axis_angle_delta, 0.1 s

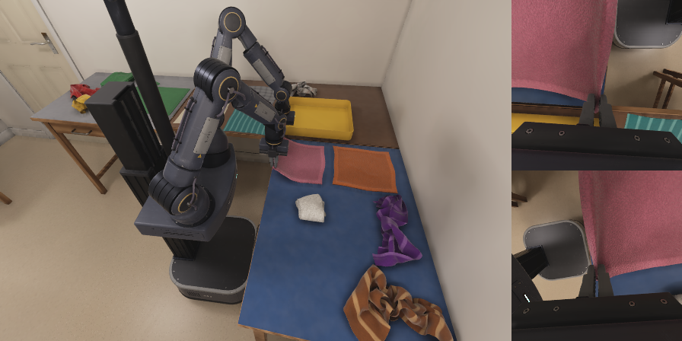R 333 118 865, 1 1 -100, 100 -8 0, 4. L 352 323 865, 0 0 -100, -100 8 0, 7. Base. Camera 387 -612 1589, -13 68 -72, 99 13 -5

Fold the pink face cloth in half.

right position: -0.7 -0.1 2.3; rotation: -0.82 0.56 -0.13 0.1; gripper: 0.2
left position: -0.7 0.0 2.3; rotation: 0.28 0.96 -0.09 0.1; gripper: 0.2
base: 0.0 0.0 0.0
